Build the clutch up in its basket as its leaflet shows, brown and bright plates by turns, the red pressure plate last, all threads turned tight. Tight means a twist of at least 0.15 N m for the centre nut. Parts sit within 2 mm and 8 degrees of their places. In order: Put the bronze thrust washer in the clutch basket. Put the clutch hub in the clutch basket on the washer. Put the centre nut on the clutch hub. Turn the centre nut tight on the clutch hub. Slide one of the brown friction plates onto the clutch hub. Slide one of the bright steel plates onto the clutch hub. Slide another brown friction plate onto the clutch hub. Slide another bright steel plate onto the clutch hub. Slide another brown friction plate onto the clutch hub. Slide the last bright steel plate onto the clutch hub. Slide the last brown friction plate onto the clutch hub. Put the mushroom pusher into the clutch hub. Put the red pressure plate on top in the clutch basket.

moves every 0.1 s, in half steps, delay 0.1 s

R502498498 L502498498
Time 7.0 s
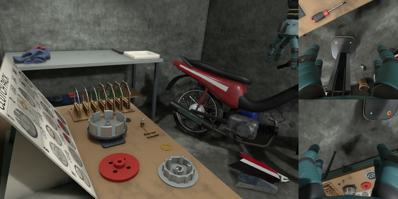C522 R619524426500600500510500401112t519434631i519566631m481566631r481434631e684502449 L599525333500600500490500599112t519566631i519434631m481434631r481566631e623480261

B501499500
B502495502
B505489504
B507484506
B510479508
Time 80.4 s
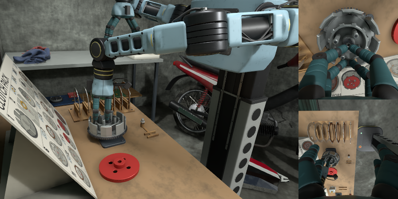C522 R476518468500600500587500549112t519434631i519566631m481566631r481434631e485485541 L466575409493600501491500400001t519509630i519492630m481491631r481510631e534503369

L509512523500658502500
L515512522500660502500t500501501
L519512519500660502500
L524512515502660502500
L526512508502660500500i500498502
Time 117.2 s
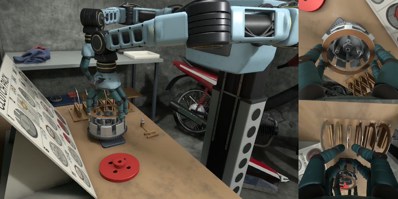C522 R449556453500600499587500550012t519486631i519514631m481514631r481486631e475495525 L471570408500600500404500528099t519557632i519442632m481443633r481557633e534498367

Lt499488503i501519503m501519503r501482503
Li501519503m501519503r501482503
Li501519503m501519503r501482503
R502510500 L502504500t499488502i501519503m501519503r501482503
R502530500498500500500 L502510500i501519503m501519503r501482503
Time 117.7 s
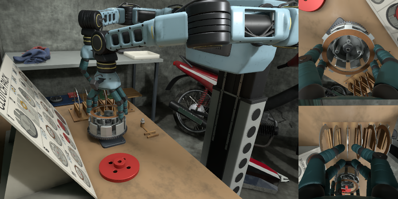C522 R449556453500600501587500549012t519486631i519514631m481514631r481486631e475495524 L471570408500600500404500528099t519557633i519442632m481443633r481557633e534498367

R502548500 L504516499500500498500i501519503m501519503r501482503
R502556500 L504522499i501519503m501519503r501482503
R502548500t500504500i500494500m500495500r500505500 L504520499i501520503m501519503r501482503
R502532500 Li501520503m502519503r502482503
Rt500504500i500494500m500495500r500505500 Li502520503m502519503r502482503
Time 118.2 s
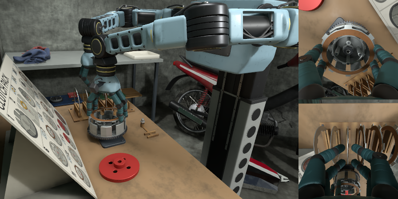C522 R448566453500600500587500549005t519489631i519510631m481511631r481489631e475498524 L471574408501600500404501528099t519557633i519442633m481442633r481557633e534500368

Rt500505500i500494500m500495500r500505500 Li502520503m502519503r502482503
Ri500495500m500495500r500505500 Li502519503m502519503r502482503
R502498500t500505500i500499500m500496500 Li502519503m502519503r502482503
Rt500504497i500491495m500492496r500508496 L502500500t499494501i501510502m501509502r501491502
Rt500513492i500477486m500479487r500521487 Lt500499500i500500499m500500499r500499500
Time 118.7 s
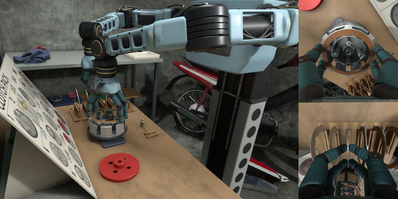C522 R449566453500600500587500549000t519493632i519508632m481507632r481493632e475498524 L471574408501600500404500528099t519557632i519442633m481443633r481557633e534500368

Rt500520487i500466476m500468477r500532477 Lt500502500i500498500m500498500r500502500
Rt500522486i500466474m500467475r500533475 Lt500504501i500497501m500497501r500503501
Rt500521487i500466475m500468476 Li500498501r500502501
hold
hold
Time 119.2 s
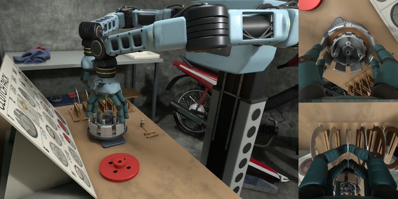C522 R448566453500600500587500549000t519494629i519505631m481505630r481494630e475498524 L471574408501600500404501528108t519562633i519438633m481438633r481561633e534500368

Lr500499500
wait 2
L504482499504500501500
L504450499514500502500
R504478499 L506424497529500504500
R504440499 L508412497543500506500t500502499i500498499m500498499r500502499
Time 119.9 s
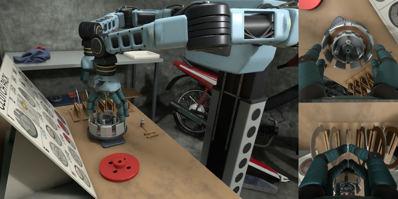C522 R448565453500600500587500549000t519494629i519505631m481505630r481494630e475498524 L471567409500600508404497528108t519562633i519438633m481438633r481561633e535499365

R509406491 L509414495556500508500t500503498i500497499m500497498r500504498
R517386475 L509416495564500507500i500497499m500497498
R529390453498498502500e489462467 L507418495566498508500t500502499m500497499r500503499
R544404429496492503500e485464452 L507418495568498508500i500498499m500498499
R551426422491484505500e488468459 L507420495568498508500
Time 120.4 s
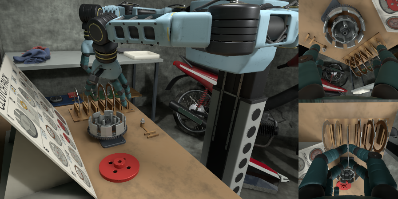C522 R451548448499600499587501550000t519494629i519505631m481505630r481494630e474492522 L472553409495591542404484524112t519566631i519435632m481435632r481565631e544500352

R550448430483472509500 L507422495568498508500r500501500
R546466445473462512500 L508434497558500508500
R542478457468452515500 L506456499539500504500
R537486466462446518500 L504476499
R534490473461442520500
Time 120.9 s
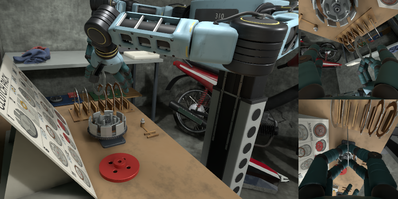C522 R460541435493598480569520570000t519494629i519505631m481505630r481494630e474491522 L473541409491571570405473516112t519566631i519434631m481434631r481566631e550505346

R531494475461440520500
R529496477461440520500
R529498479459440520500t500520489
R528498482459440520500
R528500484459438520500
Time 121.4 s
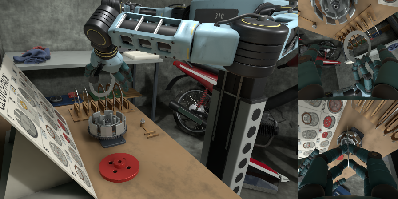C522 R465540431493589455538544582000t519494630i519505631m481505630r481494630e478495532 L473541409491571570405473516112t519566631i519434631m481434631r481566631e550505346

R526500484459438520500
R526500482459440520500
R524500482459440520500
R520500485464450517500
R513500490
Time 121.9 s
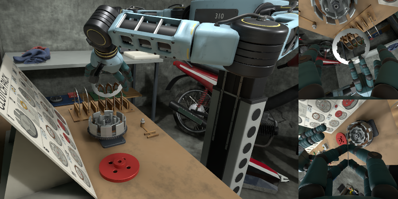C522 R470540427505574433499567574000t519494630i519505630m481505630r481494630e483499539 L473541409492571570405473516112t519566631i519434631m481434631r481566631e550505346

R507500495487484506500
R504500497494494503500
hold
hold
hold
L501512520
